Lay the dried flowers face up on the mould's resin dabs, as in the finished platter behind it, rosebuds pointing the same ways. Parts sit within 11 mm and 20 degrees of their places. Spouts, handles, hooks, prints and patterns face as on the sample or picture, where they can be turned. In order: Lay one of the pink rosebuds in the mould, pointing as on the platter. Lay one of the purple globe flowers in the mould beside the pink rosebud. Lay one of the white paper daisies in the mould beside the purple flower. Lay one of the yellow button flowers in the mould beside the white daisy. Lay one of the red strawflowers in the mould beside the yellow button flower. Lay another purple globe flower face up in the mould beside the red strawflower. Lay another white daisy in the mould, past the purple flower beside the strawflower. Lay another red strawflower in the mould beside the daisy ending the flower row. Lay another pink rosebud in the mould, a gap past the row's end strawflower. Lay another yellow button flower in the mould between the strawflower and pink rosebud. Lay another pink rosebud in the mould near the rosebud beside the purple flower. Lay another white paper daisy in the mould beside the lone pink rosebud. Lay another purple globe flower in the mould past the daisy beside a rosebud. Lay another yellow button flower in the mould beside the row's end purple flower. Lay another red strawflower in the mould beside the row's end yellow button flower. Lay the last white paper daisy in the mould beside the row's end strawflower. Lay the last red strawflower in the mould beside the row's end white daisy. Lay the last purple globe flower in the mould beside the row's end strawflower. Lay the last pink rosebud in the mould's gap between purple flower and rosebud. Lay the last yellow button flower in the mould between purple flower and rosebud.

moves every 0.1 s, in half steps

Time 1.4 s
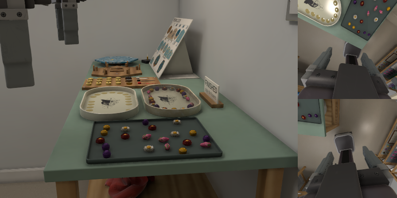C517 R458522345499600500538500407094e431404323 L454519424499600500538500407094e411411406

R498498499 L498498499
B500501497
B499503489
B498507478
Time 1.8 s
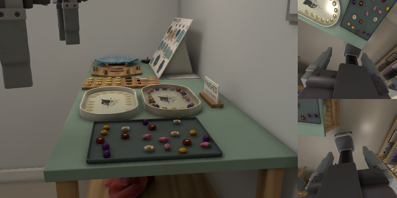C517 R458522344499600500536500407094e430404323 L456519423499600500536500407094e411411406

B498510467
B498513457
B497516448
B496519440
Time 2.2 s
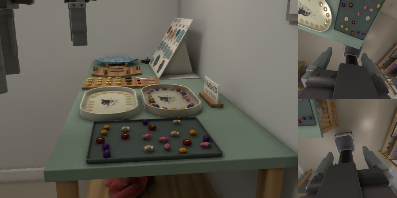C517 R454522338499600500523500403094e425404320 L463519416499600500523500403094e416411405

B496521432
B496523426
B496525422
B496526419
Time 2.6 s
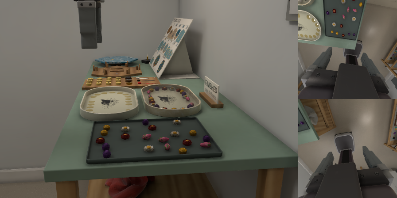C517 R447521328499600500502500400094e415404318 L473519403499600500501500400094e424411402

B496526418
B496525418
B497524420
B497523423
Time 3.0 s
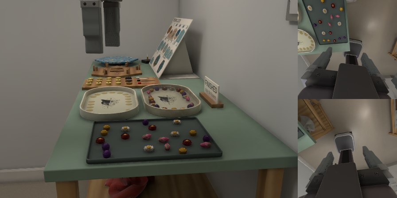C517 R438521320499600500478500402094e404404317 L480519387499600500478500403094e433411397

B496523427
B496521434
B497518442
B497515451
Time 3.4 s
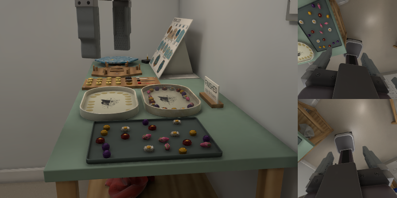C517 R429521316499600500460500408094e395404319 L483519373499600501460500408094e439411392

B497512459
B498509470
L496498499 B499506481
hold
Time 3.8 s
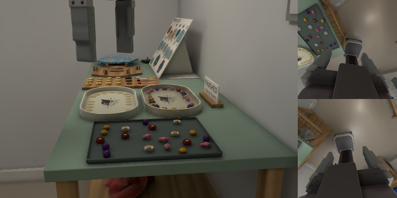C517 R425521314499600500453500412094e391404320 L484519367499600501453500412094e441411389

hold
hold
hold
hold
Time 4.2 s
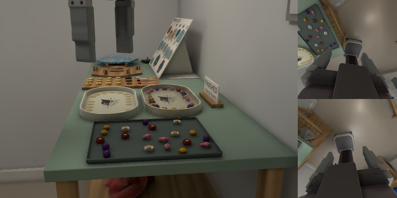C517 R425521314499600500453500412094e390404320 L484519367499600501453500412094e441411389

hold
L504508508500496500460
L510518516500492500460
L518534529500488500460
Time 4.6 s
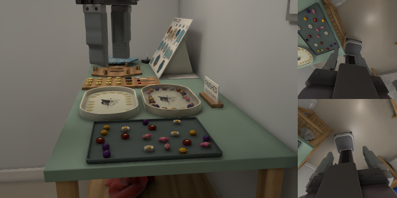C517 R425521314499600500453500412094e390404320 L485521369499600501456500410052e443412389

L527546540500486500479
L534558549501484498500
L537566554501482498500
L538568557499482497500
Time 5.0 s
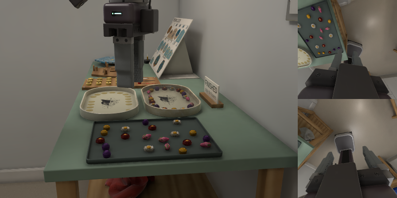C517 R425521314499600500453500412094e390404320 L493534379499600500467500405033e452419392

L538568557501484498500
L540568557501484498500
L540570557501482498500
L540568557501482498500
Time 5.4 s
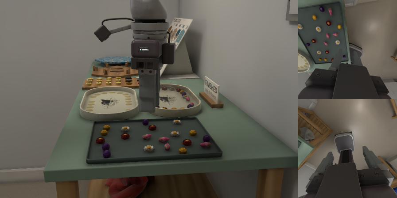C517 R425521314499600500453500412094e390404320 L501549391499600500479500402033e463432397

L538566557501484498500
L537564554501484496500
L533558547501484496500
L525552533501484498500
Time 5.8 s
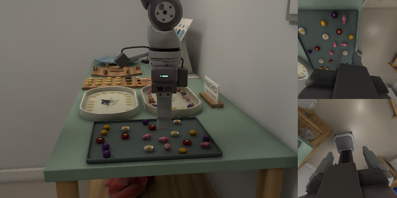C517 R425521314499600500453500412094e390404320 L509563401499600500491500400033e471445404

L514544521501486498500
L505530512501492498500
L501514504501496498500
hold
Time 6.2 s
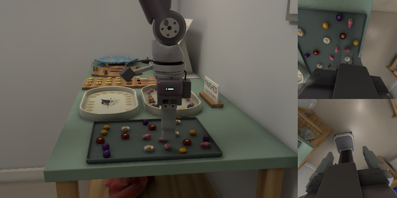C517 R425521314499600500453500412094e390404320 L510568403500600500497500400033e473451406

hold
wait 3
L496496499
hold
hold
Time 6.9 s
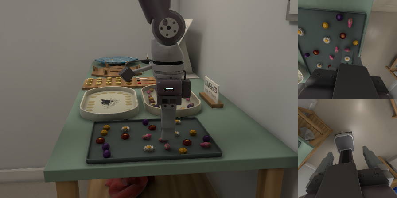C517 R425521314499600500453500412094e390404320 L510568403500600500497500400033e473451406

hold
L496510499
L494524500
L494528500
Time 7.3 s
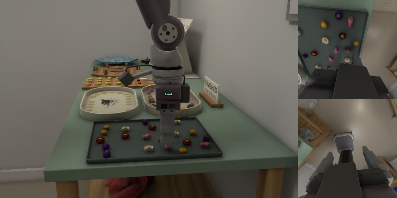C517 R425521314499600500453500412094e390404320 L510572403500600500497500400033e474453405

L496524499
L498518499
L498512499
L498506499
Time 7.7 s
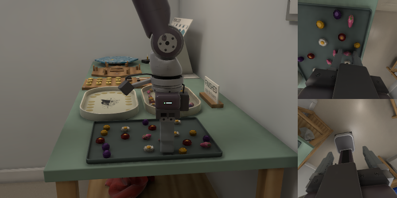C517 R425521314499600500453500412094e390404320 L510575403500600500497500400033e475457405

L498500499
hold
L498496499500500500488
hold
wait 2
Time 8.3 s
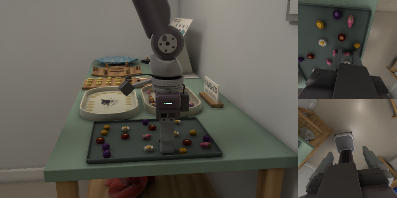C517 R425521314499600500453500412094e390404320 L510575403500600500497500400033e475458405

hold
hold
hold
hold
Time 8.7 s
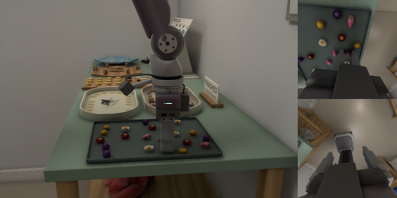C517 R425521314499600500453500412094e390404320 L510575403500600500497500400023e475458405

L496482499
L496466501
L494458513
L489460528500502500500
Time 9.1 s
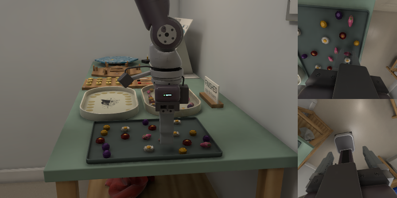C517 R425521314499600500453500412094e390404320 L509570404500600500496500400023e473453406

L479470550
L473482571500504500500
L465492587
L464496598500504500500
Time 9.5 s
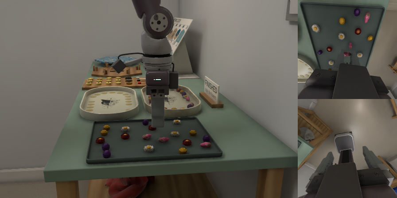C517 R425521314499600500453500412094e390404320 L504566418500600500494500400023e471447416

L463496601
L460498603502504501500
L460498603
L460498605502502501500
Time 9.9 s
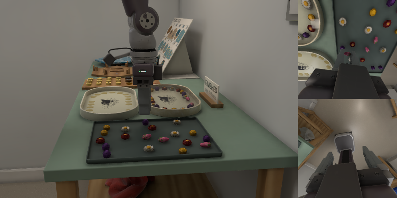C517 R425521314499600500453500412094e390404320 L497566439500600499492499400023e467445431

L460498605502504501500
L461498601
L463500593502504501500
L466502584
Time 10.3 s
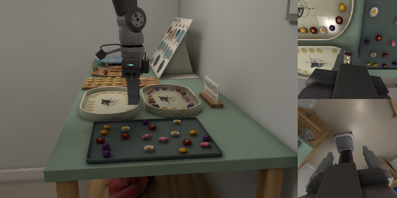C517 R425521314499600500453500412094e390404320 L489566460500600499489499401023e462446445

L475508563502502501500
L484512543503502499500
L491510522
L495504509
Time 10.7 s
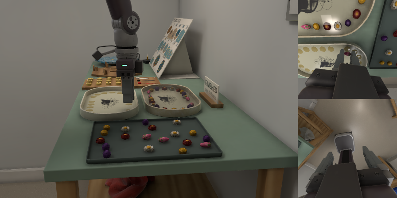C517 R425521314499600500453500412094e390404320 L486568470500600499488499401023e459449452

L497500503
hold
L498498499
hold
hold
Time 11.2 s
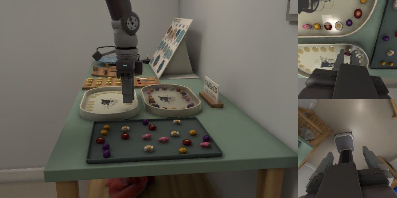C517 R425521314499600500453500412094e390404320 L486569470500600500488500401023e459449452

L499500496
L502504494
L501514496
L499524497
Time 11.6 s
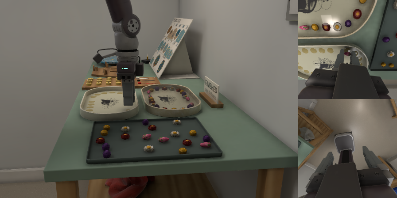C517 R425521314499600500453500412094e390404320 L486571470500600500488500401023e460451452

L498524499
L496518499
L498508499
L498504499500500500506
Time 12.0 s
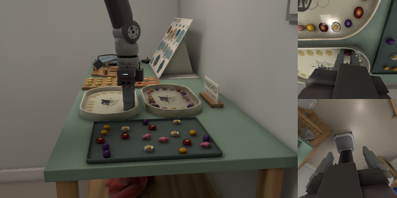C517 R425521314499600500453500412094e390404320 L486575470500600500488500401025e460454452

hold
hold
hold
hold
L496476499
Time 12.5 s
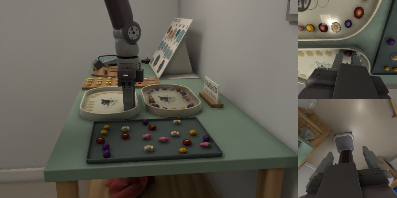C517 R425521314499600500453500412094e390404320 L486575470500600500488500401029e460455452

L499458497
L506456487
L516466476500498500496
L533478458500494500500
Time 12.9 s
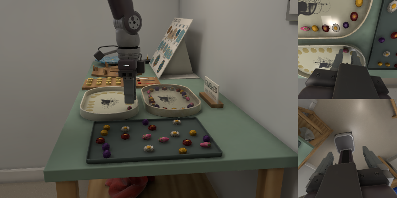C517 R425521314499600500453500412094e390404320 L488567467500600500488500401027e460448449

L547488440500492500500
L559496422500492500500
L566498414500492500500
L568498413498492499500
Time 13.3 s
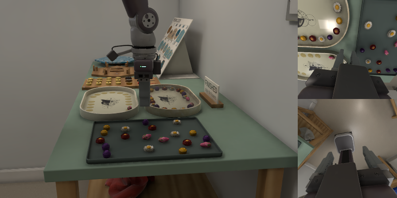C517 R425521314499600500453500412094e390404320 L500566453500600501494501400025e467449438

L569498411498494499500
L569498411498494499500
L568496413499492497500
L569498411499492497500
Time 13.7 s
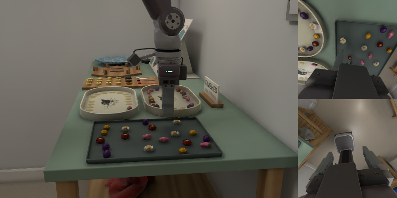C517 R425521314499600500453500412094e390404320 L515566435500600501500501400025e473453425

L567498412498492499500
L565500416498492499500
L557504428499494497500
L541514444499494497500
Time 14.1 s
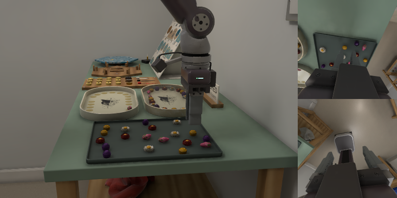C517 R425521314499600500453500412094e390404320 L528567418499600501505501400025e477462415

L527522463499494497500
L515518480
L505508491
hold
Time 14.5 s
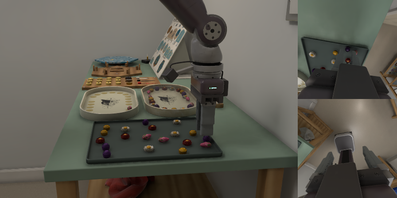C517 R425521314499600500453500412094e390404320 L532571412500600500508500400025e478469411

L497498501500500500500
L497498501
hold
L498500499
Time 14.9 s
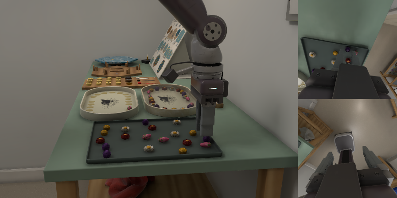C517 R425521314499600500453500412094e390404320 L532571412500600500508500400025e478469411

L498512499
L497522501
L497522501
L497514501
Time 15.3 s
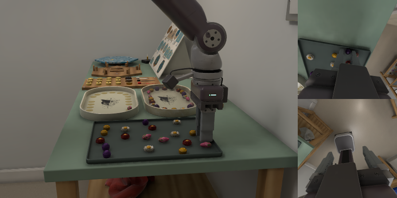C517 R425521314499600500453500412094e390404320 L532574413500600500508500400025e478473412

L496506499
hold
hold
L498498499500500500489
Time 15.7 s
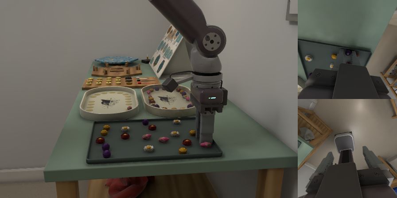C517 R425521314499600500453500412094e390404320 L532576413500600500508500400025e478474412

hold
hold
hold
hold
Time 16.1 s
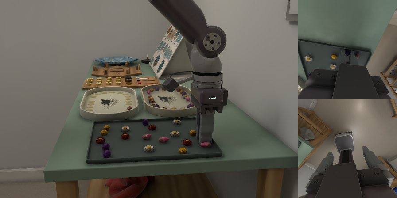C517 R425521314499600500453500412094e390404320 L533576413500600500508500400015e478475412

hold
L498480499
L496464501500498500500
L487456508501494498500
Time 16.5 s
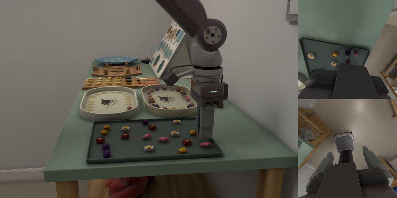C517 R425521314499600500453500412094e390404320 L533573413500600500508500400015e478471412

L475460519500486500500
L461470536500478500500
L445482552500474500500
L431492564500472500500
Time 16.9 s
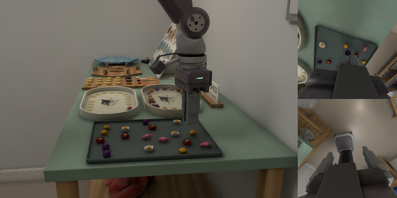C517 R425521314499600500453500412094e390404320 L524567421501600500524500403015e476459416

L424496572499470502500
L421498575499470502500
L421498575500470500500
L421498575502470501500
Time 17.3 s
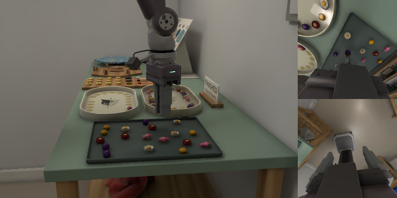C517 R425521314499600500453500412094e390404320 L508567437501600499545499411015e471451427

L419498574501470503500
L421498575501470503500
L421498575502470501500
L427500569500470500500
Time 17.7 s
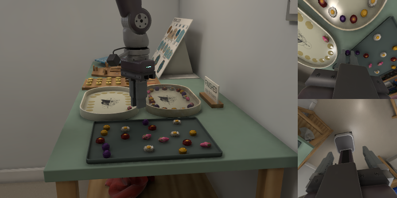C517 R425521314499600500453500412094e390404320 L491566453500600500563500423015e465446438

L433502562500472500500
L449506546502474501500
L467512531502478501500
L482510517501486503500
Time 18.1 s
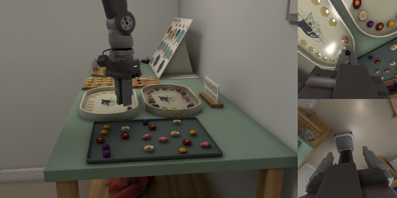C517 R425521314499600500453500412094e390404320 L482568461500600500576500435015e459446447

L491506508499494502500
L497502501500498500500
hold
hold
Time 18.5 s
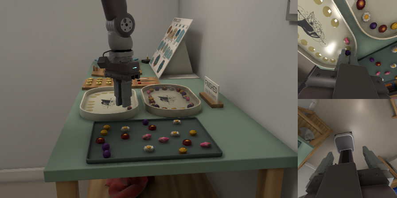C517 R425521314499600500453500412094e390404320 L482569462500600500577500436015e459447448

L498510499
L499524497
L499528497
L498520499
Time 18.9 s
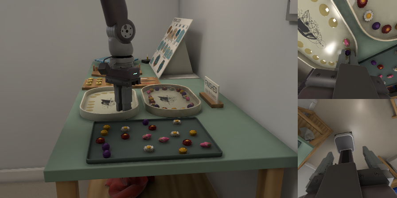C517 R425521314499600500453500412094e390404320 L482574462500600500577500436015e460451448

L498510499
L496502499500500500506
hold
L498500499
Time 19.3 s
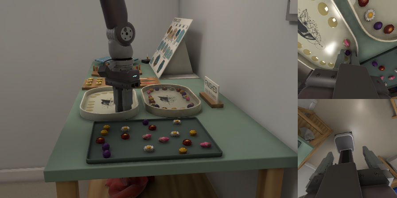C517 R425521314499600500453500412094e390404320 L482575462500600500577500436021e461452448

hold
hold
hold
L496476499
L497458497
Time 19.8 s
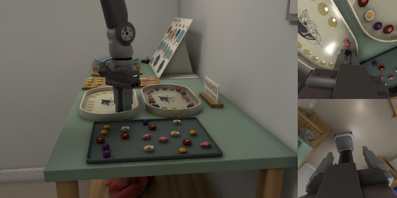C517 R425521314499600500453500412094e390404320 L482574462500600500577500436021e460451448

L502456486501502498500
L507466471500504500513
L514478446500508500500
L520490425500510500500
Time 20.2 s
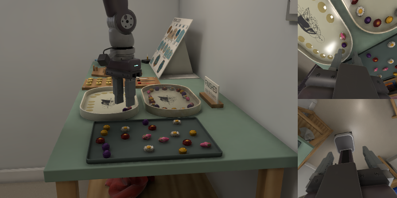C517 R425521314499600500453500412094e390404320 L484567456500600500575500434034e461444443

L527496406500512500500
L528498394500512500500
L530498390498512499500
L530498388498512499500
